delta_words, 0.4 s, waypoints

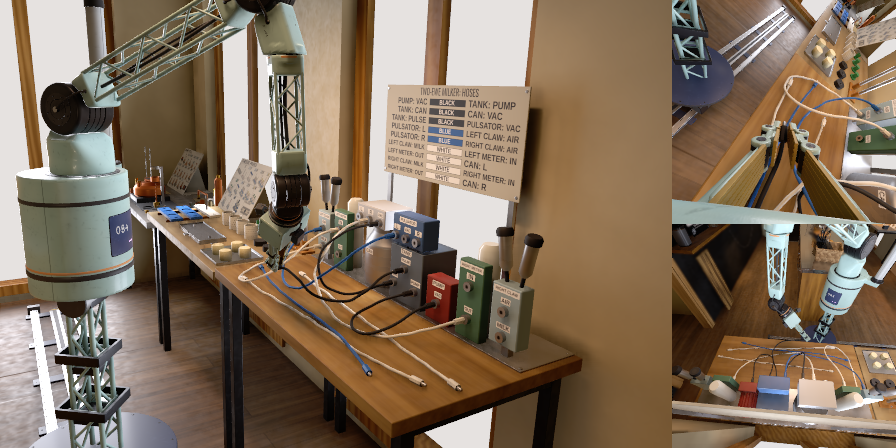R -165 505 1577, -17 75 63, 58 -44 68, 14. Base. Camera 639, 1 24 97, 100 -2 0

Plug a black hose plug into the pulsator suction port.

R right 68 up 81 near 35 tipnear 2 cw 27 tipleft 7 close 14 B500500500
